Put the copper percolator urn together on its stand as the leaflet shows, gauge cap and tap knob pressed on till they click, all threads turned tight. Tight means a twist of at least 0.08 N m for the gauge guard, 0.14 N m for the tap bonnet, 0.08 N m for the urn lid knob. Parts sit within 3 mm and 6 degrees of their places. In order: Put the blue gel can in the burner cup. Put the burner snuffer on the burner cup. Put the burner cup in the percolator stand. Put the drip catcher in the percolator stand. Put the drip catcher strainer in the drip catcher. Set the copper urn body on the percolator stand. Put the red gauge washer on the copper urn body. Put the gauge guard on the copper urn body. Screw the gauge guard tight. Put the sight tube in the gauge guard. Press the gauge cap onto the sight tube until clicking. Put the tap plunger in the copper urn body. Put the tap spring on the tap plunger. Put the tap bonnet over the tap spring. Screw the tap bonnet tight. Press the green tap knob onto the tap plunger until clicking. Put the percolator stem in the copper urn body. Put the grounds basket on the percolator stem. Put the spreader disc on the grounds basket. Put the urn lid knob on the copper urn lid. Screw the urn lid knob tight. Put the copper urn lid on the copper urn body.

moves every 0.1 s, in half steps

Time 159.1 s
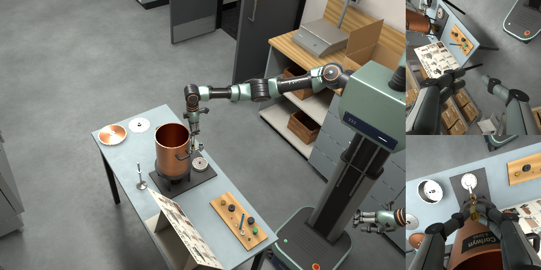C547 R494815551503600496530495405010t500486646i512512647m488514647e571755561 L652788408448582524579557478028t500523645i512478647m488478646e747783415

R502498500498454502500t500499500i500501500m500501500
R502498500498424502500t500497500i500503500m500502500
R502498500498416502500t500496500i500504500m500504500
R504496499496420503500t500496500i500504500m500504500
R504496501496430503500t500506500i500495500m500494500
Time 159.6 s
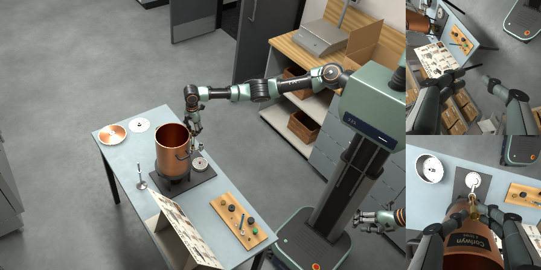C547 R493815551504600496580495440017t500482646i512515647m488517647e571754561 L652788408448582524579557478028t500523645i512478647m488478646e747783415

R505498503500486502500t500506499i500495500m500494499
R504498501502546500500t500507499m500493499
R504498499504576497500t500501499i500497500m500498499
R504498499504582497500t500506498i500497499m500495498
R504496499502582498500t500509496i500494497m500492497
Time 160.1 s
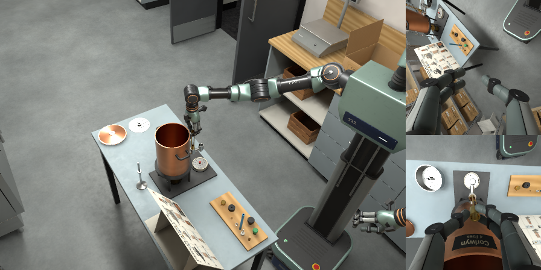C547 R494815551503600497561495421010t500485646i512511647m488514647e571754561 L652788408448582524579557478028t500523645i512478647m488478646e747783415

R502496502502568498500t500507497i500496498m500495498
R502496500500514500500t500502500i500499500m500499500
R502496500498454502500t500498500i500501500m500501500
R502496500496424503500t500497500i500503500m500503500
R502498500496416503500t500496500i500504500m500504500
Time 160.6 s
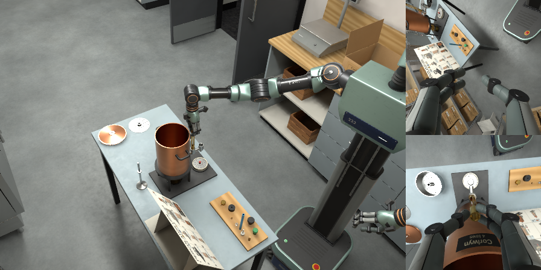C547 R494815551503600496551495414011t500485646i512512647m488514647e571754561 L652788408448582524579557478028t500523645i512478647m488478646e747783415

R504498501499418504500t500496500m500504500
R504498501499432504500t500505500i500499500m500495500
R504496501500486500500i500499500
R504496499502546498500
R504498499502576498500t500502499i500498499m500498499
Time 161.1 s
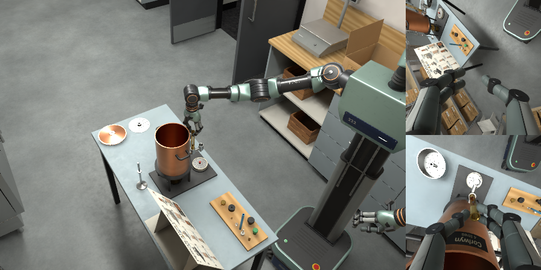C547 R493815551503600496578495437011t500486646i512514647m488514648e571754561 L652788408448582524579557478028t500523645i512478647m488478646e747783415

R504498501502582498500t500505497i500495498m500496497
R504498501504582497500t500509496i500493498m500494497
R504496501504570497500t500507497i500495498m500495498
R504496499500514500500t500501500i500499500m500499500
R504496499498454502500t500498501i500502500m500502501
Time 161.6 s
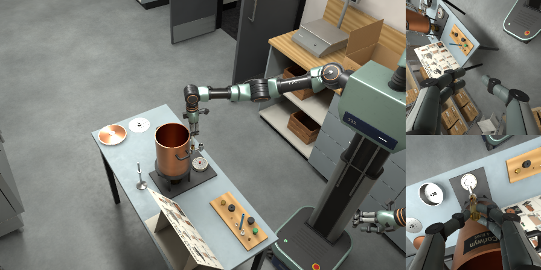C547 R493815551503600496532496405009t500487645i512513647m488513646e571754561 L652788408448582524579557478028t500523645i512478647m488478646e747783415

R504496499496424503500t500497501i500503500m500503501
R504496501496418503500t500496500i500504500m500505501
R504496499497416505500t500496500m500504500
R504498501499430504500t500507499i500495500m500494499
R504498501500486500500t500507499i500495500m500493499
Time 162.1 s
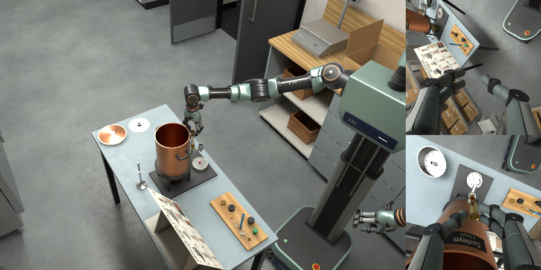C547 R494815551503600496586496449016t500483646i512517647m488516647e571755561 L652788408448582524579557478028t500523645i512478647m488478646e747783415

R504498499502546498500i500495500
R504498499502576498500t500500499i500495500m500499499
R504498499504584497500i500495500m500500499
R504496499504582497500t500505498i500498499m500496498
R502496500502570498500m500495499
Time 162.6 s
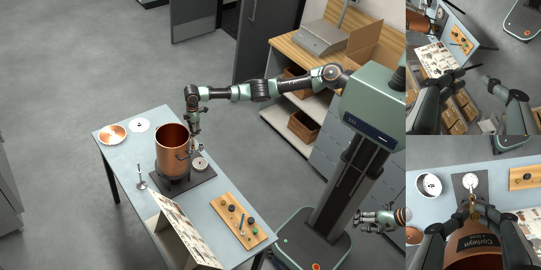C547 R494815551503600497541496409010t500485646i512511647m488514647e571754561 L652788408448582524579557478028t500523645i512478647m488478646e747783415

R502498502500514500500t500502500i500500499m500499500
R502496500498454502500t500499500i500501500m500502500
R502496500496422503500t500497500i500502500m500503500
R504498499496416503500t500496500i500503500m500505500
R504498501497416505500t500496500i500503500
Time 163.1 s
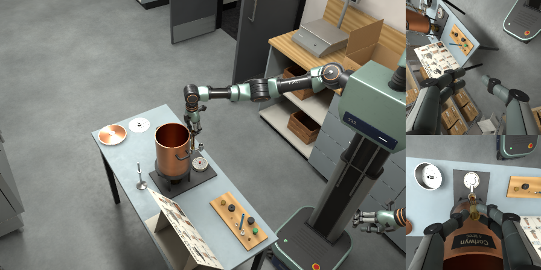C547 R493815551503600496569495428015t500483646i512514647m488516647e571754561 L652788408448582524579557478028t500523645i512478647m488478646e747783415

R504498501499430504500t500506500i500494500m500495500
R504496501500488500500t500506500i500494500m500494500
R504498499502546498500t500507499
R504498499502576498500t500501499i500498499
R504498499504582497500t500506497i500496498m500496498
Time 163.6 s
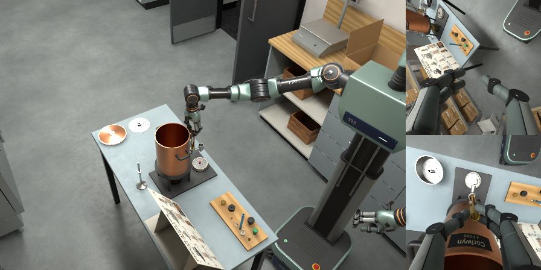C547 R494815551503600496568495427010t500486646i512511647m488514647e571754561 L652788408448582524579557478028t500523645i512478647m488478646e747783415

R504496501504584497500t500510496i500493497m500493497
R502496500502570498500t500508497i500495498m500495498
R502496500500512500500t500502500i500499500m500499500
R502496500498454502500t500498500i500501500m500501500
R502496500496424503500t500497500i500503500m500503500
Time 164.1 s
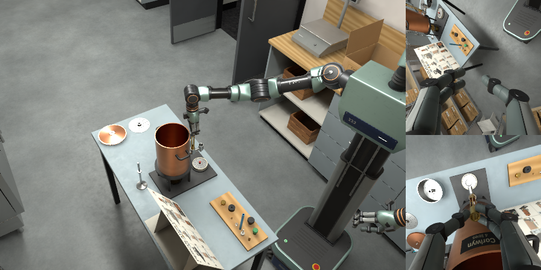C547 R494815551503600496544495410010t500486646i512511647m488514647e571754561 L652788408448582524579557478028t500523645i512478647m488478646e747783415

R502498500496416503500t500496500i500504500m500504500
R504498501499418504500t500495500i500504500m500505500
R504498501499430504500t500506499i500498499m500494499
R504498501500486500500t500507499i500498499m500494499
R504496501500546498500
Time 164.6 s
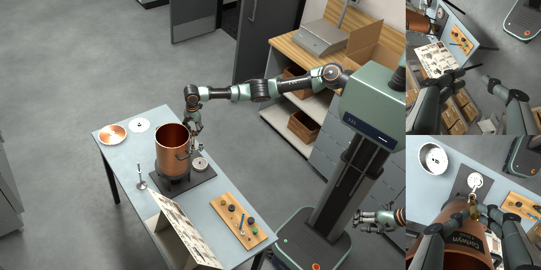C547 R493815551503600496585495448011t500486646i512514647m488514647e571754561 L652788408448582524579557478028t500523645i512478647m488478646e747783415

R504496499502576498500t500502499i500498499m500499499
R504498501504582497500t500506497i500496498m500496498
R504496499504584497500t500509496i500493498m500492497
R504496499502570498500t500508497i500494498m500493498
R504496499500512500500t500502500i500499500m500498500
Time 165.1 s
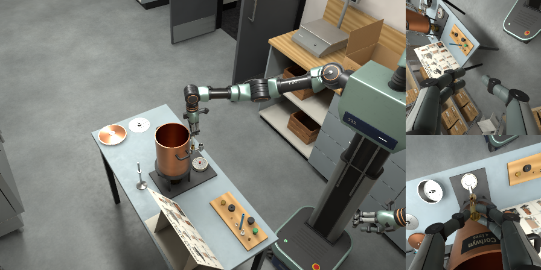C547 R494815551503600496531495405008t500487645i512512646m488513646e571754561 L652788408448582524579557478028t500523645i512478647m488478646e747783415

R504496499498454502500t500498500i500502500m500502500
R504496499498424502500t500497500i500503500m500504500
R502496500496418503500t500496500i500504500m500505500
R504498499497418505500
R504498501499426504500i500502500m500501500
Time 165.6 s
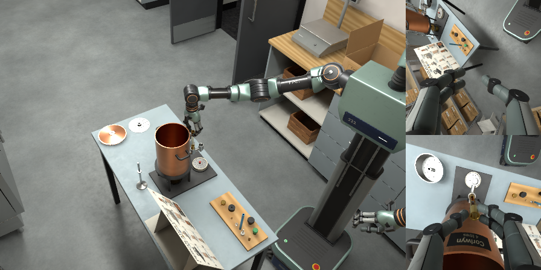C547 R493815551503600496575495434016t500483646i512515646m488517647e571754561 L652788408448582524579557478028t500523645i512478647m488478646e747783415

R505498503498454502500
hold
R504496499500498500500
R504496499
R504498499500506500500t500505499i500497500m500496500
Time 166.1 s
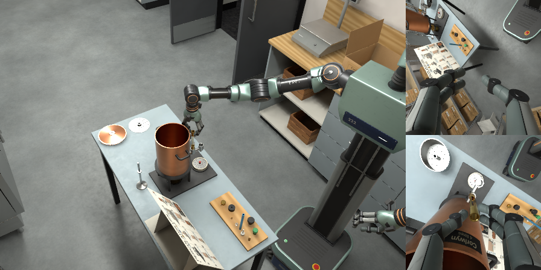C547 R494815551503600496590495458018t500482646i512516646m488518647e571754561 L652788408448582524579557478028t500523645i512478647m488478646e747783415

R504498501502530500500t500506499i500496500m500495500
R504496501502554498500t500506500i500496500m500495500
R504496499502564498500t500499500i500496500m500495500
R504498499502566498500t500499500i500496500m500499500
R504498499502564498500t500505498i500498499m500497498
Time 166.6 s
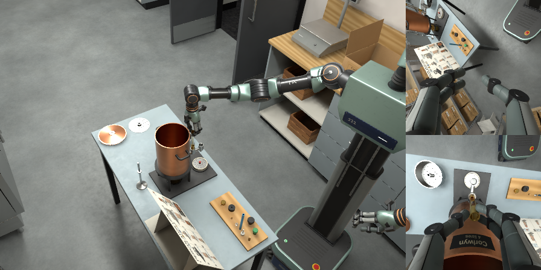C547 R494815551503600496562495422011t500484646i512512646m488514647e571755561 L652788408448582524579557478028t500523645i512478647m488478646e747783415

R504496501502560498500t500514494i500494497m500492496
R502498502502554498500t500521491i500490495m500486494
R502496500502546498500t500516493i500492497m500488496
R502496498502526500500i500492497m500487495
R502496498t500516493i500490496m500486494
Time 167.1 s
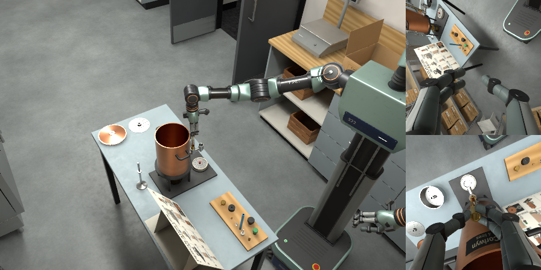C547 R494815552504600496522496403007t500488645i512511646m488513647e571754561 L652788408448582524579557478028t500523645i512478647m488478646e747783415

Rt500518492i500488495m500484494
Rt500520490i500487494m500483493
Rt500515493i500490496m500487495
Rt500505498i500497499m500496499
R502496498498492502500t500499500i500501500m500501500
R502496498498466502500t500498500i500503500m500502500
R502496498498438502500t500497500i500504500m500504500
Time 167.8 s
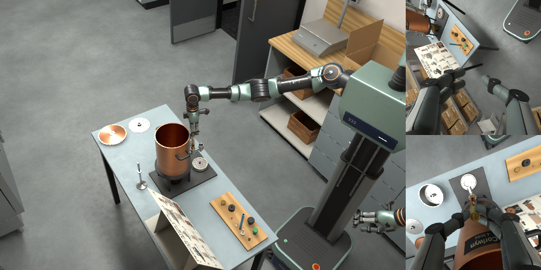C547 R494815551503600496532496405010t500486646i512512646m488514647e571754561 L652788408448582524579557478028t500523645i512478647m488478646e747783415

R502498498496422503500
R504498499496418503500t500499499m500502500
R504496501499418504500
R504496501499432504500i500497501m500495500
R504496501500484500500t500499500
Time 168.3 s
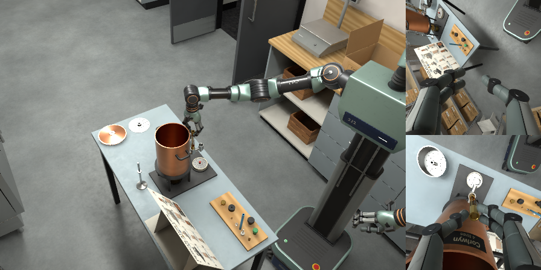C547 R493815551503600496586496450015t500483645i512514646m488516647e571755561 L652788408448582524579557478028t500523645i512478647m488478646e747783415

R504498501502538498500i500496501m500495500
R504498499502562498500i500495500m500494500
R504498499502566498500i500494500m500494500
R502498502502564498500t500503499i500496498m500497498
R502498502502562500500t500511496i500492496m500492496
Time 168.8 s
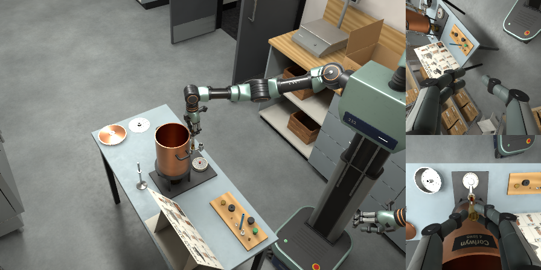C547 R494815551504600496553495415010t500482645i512509647m488511648e571754560 L652788408448582524579557478028t500523645i512478647m488478646e747783415

R502498502502556500500t500518492i500487493m500487493
R500496502502546498500t500519491i500486493m500485493
R500496502500528498500t500516493i500487494
Rt500517492i500486493m500484493
Rt500518492i500485493
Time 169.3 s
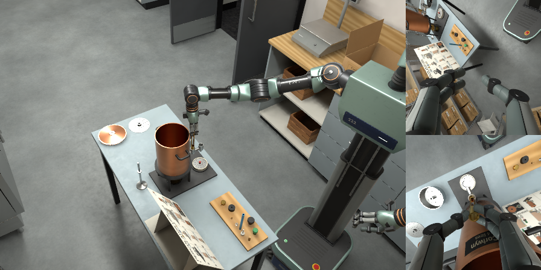C547 R494815551504600496521495402006t500486644i512508646m488510646e571754561 L652788408448582524579557478028t500523645i512478647m488478646e747783415

hold
Rt500514494i500489495m500488495
R502496502500498502500t500505498i500496498m500496498
R502494502500490502500t500499500i500501500m500501500
R502494502500466502500t500498500i500502500m500502500
R502496500498440502500t500497500i500502500m500502500
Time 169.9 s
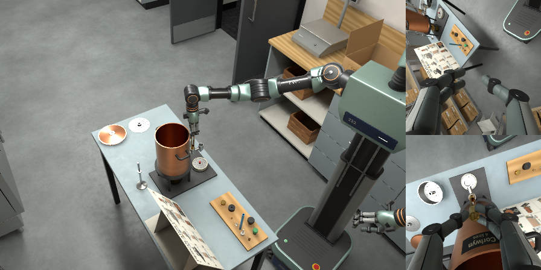C547 R494815551503600496538495408011t500484644i512511647m488513647e571754561 L652788408448582524579557478028t500523645i512478647m488478646e747783415

R502496500496424503500
R502498502496418503500i500500499
R504498501499418504500t500501500
R504498501499428504500t500502501i500499500m500496500
R504498501500488500500i500501500m500495500
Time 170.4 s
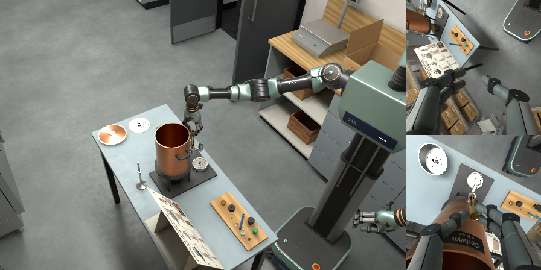C547 R493815551503600496587495451012t500483645i512512646m488513647e571754561 L652788408448582524579557478028t500523645i512478647m488478646e747783415

R504496499502546498500t500503501i500501500m500498500
R504498499502576498500t500504500m500501499
R504498501502584498500t500505498i500495499m500495498
R504498501504582497500t500509495i500491497m500491496
R504496501504570497500t500508496i500492497m500491497
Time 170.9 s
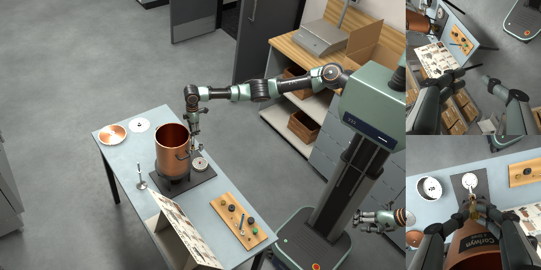C547 R493815551503600497535496406008t500485645i512511646m488510646e571754561 L652788408448582524579557478028t500523645i512478647m488478646e747783415

R504496499500512500500t500502499i500499499m500499499
R504496501498454502500t500498501i500503500m500503501
R504496501496424503500t500497501i500504500m500505501
R504496501496416503500t500496501i500504500m500505501
R504496499496418503500
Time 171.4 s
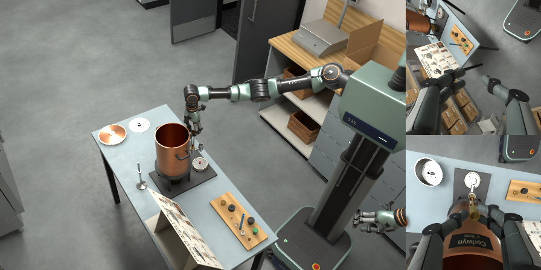C547 R493815551503600496575495434016t500482646i512516646m488515647e571754561 L652788408448582524579557478028t500523645i512478647m488478646e747783415

R504498499499432504500t500505500i500497501m500495500
R504498499500484502500
R504498501502538498500
R504496501502564498500t500500499i500494499m500499499
R504498501502566498500t500500499i500494499
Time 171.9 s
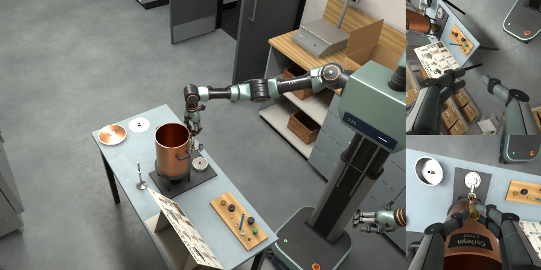C547 R493815551503600496567495426011t500484646i512512647m488512647e571754561 L652788408448582524579557478028t500523645i512478647m488478646e747783415

R504496501502564498500t500510496i500494497m500492497
R504496499502560498500t500517493i500492496m500487495
R502496500502554498500t500518493i500491496m500485495
R502496500502544500500t500516493m500486494
R504496499502526500500
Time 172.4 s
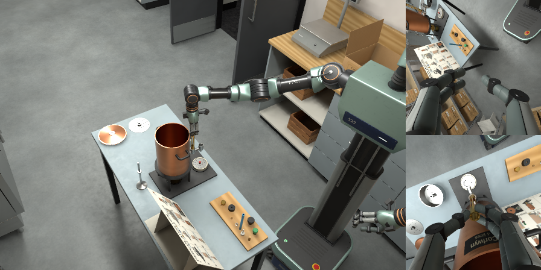C547 R494815551503600496524496403007t500487645i512510646m488512647e571754561 L652788408448582524579557478028t500523645i512478647m488478646e747783415

R504496499500510500500t500517492i500489495m500484493
Rt500515493i500491496m500486494
R502496500
hold
Rt500516493i500490496m500485494
Rt500513494i500492496m500488495
R502496500500498500500t500504499i500497499m500496499
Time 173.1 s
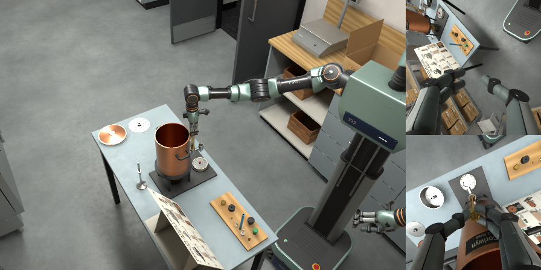C547 R494815551503600496522495403007t500487645i512510646m488511647e571754561 L652788408448582524579557478028t500523645i512478647m488478646e747783415

R502496500500492500500t500499500i500501500m500501500
R502496500500466502500t500498500i500502500m500502500
R502496500499438504500t500497500i500503500m500503500
R504498499496424503500t500497500i500503500m500504500
R504498501496418503500
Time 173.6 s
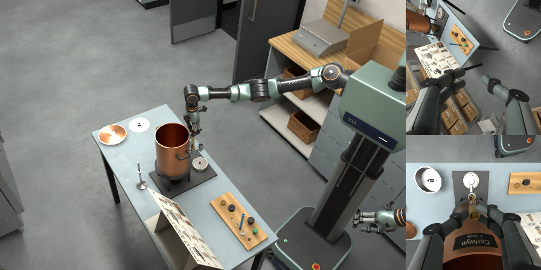C547 R493815551503600496563495423015t500482646i512514647m488515647e571754560 L652788408448582524579557478028t500523645i512478647m488478646e747783415

R504498501497418505500t500500499
R504498501499430504500t500505500i500496500m500494500
R504496501500488500500i500495500m500493499
R504496499502546498500t500505500i500495500m500493499
R504498499504576497500t500502499i500499499m500498499
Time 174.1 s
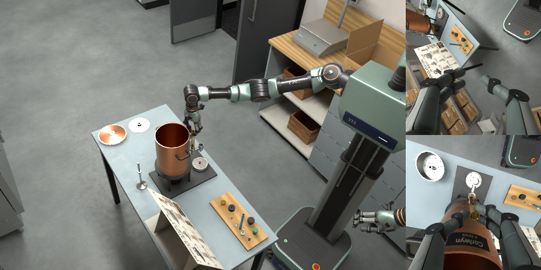C547 R493815551503600496573495432010t500485646i512511647m488512647e571754561 L652788408448582524579557478028t500523645i512478647m488478646e747783415

R504498499504584497500t500509496i500494497m500493497
R504498499502582498500t500515493i500490495m500488495
R504496499502570498500t500512495i500492497m500490496
R502496500500514500500t500503499i500498499m500498499
R502496500498454502500t500498501i500502501m500502501
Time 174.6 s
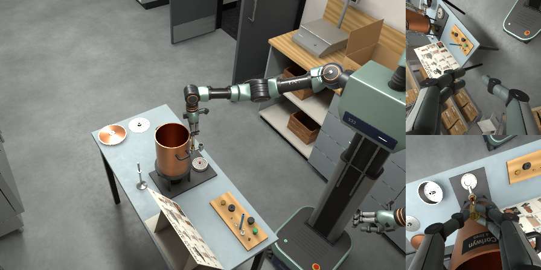C547 R493815551503600496538495408009t500486646i512511646m488512647e571754561 L652788408448582524579557478028t500523645i512478647m488478646e747783415

R504496499496424503500t500496501i500503501m500503501
R504496499496418503500t500496500i500504500m500505500
R504498501499418504500t500496500i500504500m500505500
R504498501499428504500t500507499i500494499m500493499
R504498501500482500500t500507500i500495500m500494500
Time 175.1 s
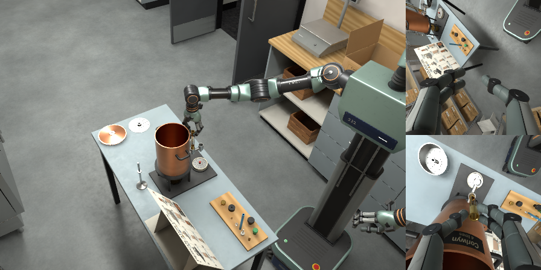C547 R493815551503600496587496452012t500484646i512513647m488513647e571755561 L652788408448582524579557478028t500523645i512478647m488478646e747783415

R502496502502538498500
R504496499502564498500t500502499i500499500m500498499
R504498499502568498500t500510495i500493497m500492496
R504498501502564498500t500517491i500488494m500486493
R504496499502560498500m500487494
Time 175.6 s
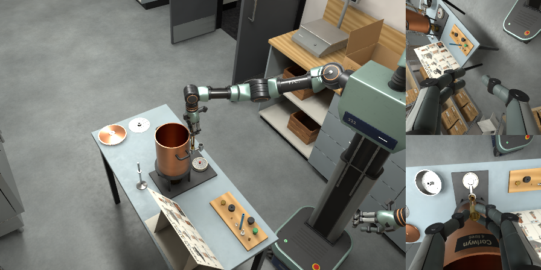C547 R493815551504600496548495412007t500487645i512511646m488511646e571754560 L652788408448582524579557478028t500523645i512478647m488478646e747783415

R504496499502556500500t500516493m500488495
R504496499502546500500
R504494499502528500500t500516493i500488495m500487495
R502494500500510500500t500515493i500489495m500488495
Ri500489496
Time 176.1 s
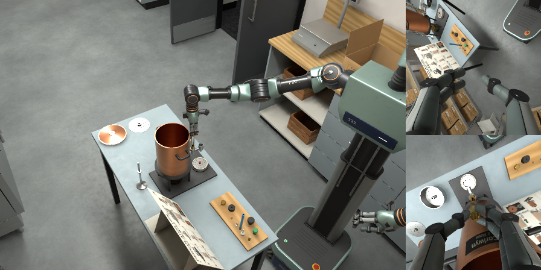C547 R493815551503600496522496402007t500487645i512511646m488511646e571754561 L652788408448582524579557478028t500523645i512478647m488478646e747783415

hold
Rt500512495i500491497m500490497
R504496499500498500500t500504499i500497499m500497499
R504496499500492500500t500499500i500501500m500501500
R504496499498466502500t500498500i500502500m500502500
R504496499498438502500t500497499i500503499m500503499
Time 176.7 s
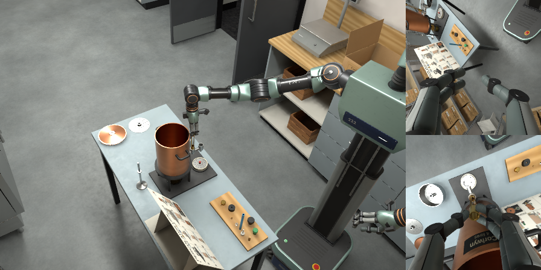C547 R493815551503600496532495405011t500484646i512512647m488512647e571754561 L652788408448582524579557478028t500523645i512478647m488478646e747783415

R504496499498422502500t500497499i500503499m500504499
R504498499496418503500m500503500
R504498501496420503500t500499500i500502500m500503500
R504498501499430504500t500504500i500497500m500497500
R504498501500482502500m500496500
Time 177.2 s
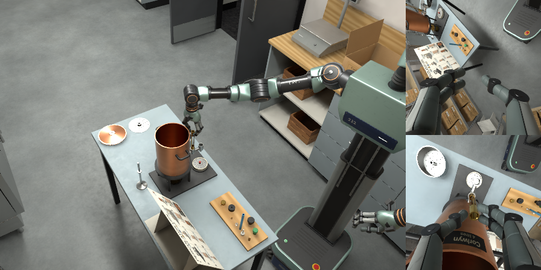C547 R493815551503600496586495450016t500482645i512515646m488516646e571754561 L652788408448582524579557478028t500523645i512478647m488478646e747783415

R504498501502538498500t500504500
R502496500502564498500t500499500i500496500m500496500
R504496499502566498500t500501500i500501500m500499500
R504496501502564498500t500509497i500495498m500495498
R504498501502560498500t500516493i500491496m500491496
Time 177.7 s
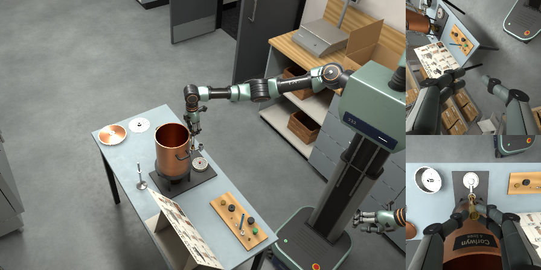C547 R493815551503600496553495415010t500485645i512512646m488512647e571754561 L652788408448582524579557478028t500523645i512478647m488478646e747783415

R504498499502554498500i500490496m500490495
R504496499502546500500t500514494i500490496m500489495
R504496499502528500500
Ri500490496
Rt500514494m500489496
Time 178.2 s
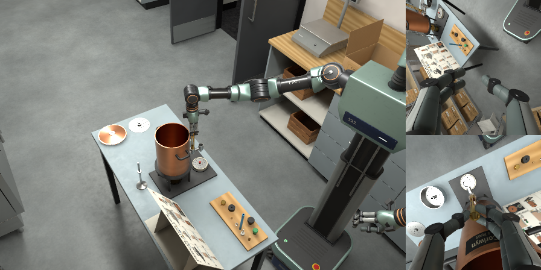C547 R493815551503600496521496402007t500487645i512511646m488511646e571754561 L652788408448582524579557478028t500523645i512478647m488478646e747783415

hold
Rt500515493i500489496
Rm500488495
Rt500516493
R502496498i500489495
Rt500517492i500488495m500487495
Rt500518491i500487494m500487494
Rt500519491i500486494m500486494
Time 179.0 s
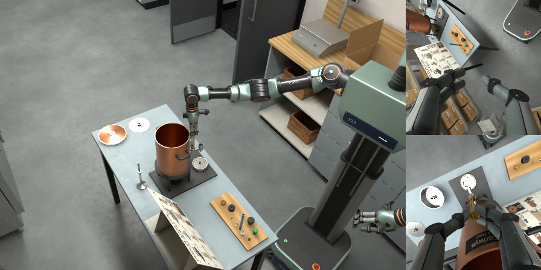C547 R493815551503600496522496402006t500487645i512510646m488510646e571754560 L652788408448582524579557478028t500523645i512478647m488478646e747783415

hold
Rt500510496i500493497m500493497
R504496497500496500500t500499500i500500501m500500501
R504496497498480502500t500498500i500502500m500502500
R504496499498452502500t500498500i500503500m500503500
R502496502498430502500t500499499
R502496500496420503500i500502500
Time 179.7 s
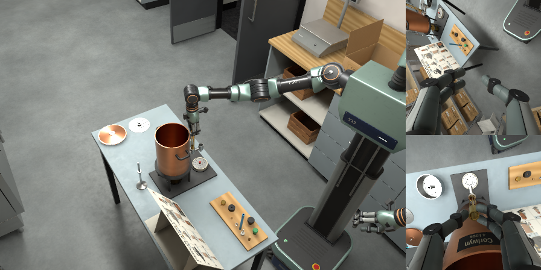C547 R493815551503600497552495414013t500483645i512513646m488513646e571754560 L652788408448582524579557478028t500523645i512478647m488478646e747783415

R504498499496420503500m500501500
R504498501497418505500
Rt500503501i500496501m500496501
R504498501502518500500i500496500m500496500
R504496501504566497500t500503501i500495500m500495500
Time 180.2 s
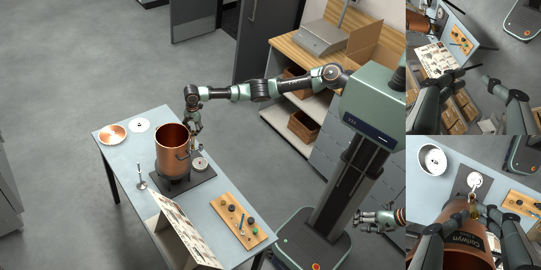C547 R493815551503600496582495443011t500484646i512513647m488512647e571754560 L652788408448582524579557478028t500523645i512478647m488478646e747783415

R504498499502582498500t500501500i500499500m500499500
R504498499502582498500t500509496i500494497m500493497
R504496499502582498500t500516492i500489495m500487494
R502496500502542498500t500508497i500494498m500494498
R502496500500480500500t500499501i500501501m500501501
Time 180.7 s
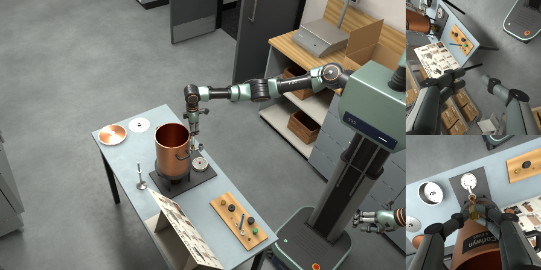C547 R493815551503600496530495405007t500486645i512510646m488511646e571754561 L652788408448582524579557478028t500523645i512478647m488478646e747783415

R504496499498436502500t500497501i500503501m500503501
R504496499497420505500t500496500i500504500m500504500
R502498500496416503500t500495500i500504500m500505500
R502498502498418502500i500504500
R504498501498454502500t500506500i500494500m500494500
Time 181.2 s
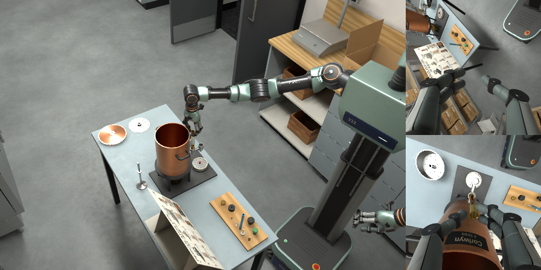C547 R493815551504600496584495445019t500480646i512515647m488516647e571754560 L652788408448582524579557478028t500523645i512478647m488478646e747783415

R504498501500512500500t500506499i500494499m500494499
R504496501502554498500t500507499m500493499
R504496499502568498500t500502499i500498499m500498499
R504496499502566500500t500509496i500493497m500493497
R504496501502562498500t500517493i500487495m500487495
